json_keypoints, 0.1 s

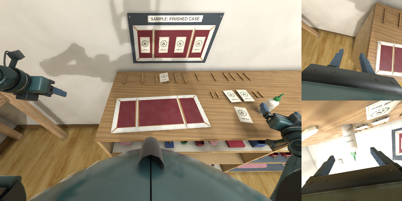R 405 -561 92, 89 -41 -17, 42 91 1, 110. L 422 375 175, 51 1 -86, 1 -100 -1, 50. Base. Head 0 48. Camera 108 0 485, 67 0 -74, 0 -100 0
{"right": {"points": [297.6, -511.3, 112.6, 377.6, -619.7, 91.2, 432.3, -502.1, 92.7]}, "left": {"points": [361.1, 374.0, 278.2, 422.5, 340.1, 174.8, 422.1, 409.8, 175.2]}, "base": [0.0, 0.0, 0.000], "head": [0.001, 0.837]}

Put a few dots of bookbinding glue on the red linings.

{"right": {"points": [314.5, -519.3, 98.5, 401.9, -611.8, 77.2, 441.8, -525.9, 78.4]}, "left": {"points": [361.3, 374.0, 278.2, 422.6, 340.1, 174.7, 422.2, 409.8, 175.1]}, "base": [0.0, 0.2, 0.000], "head": [-0.001, 0.837]}
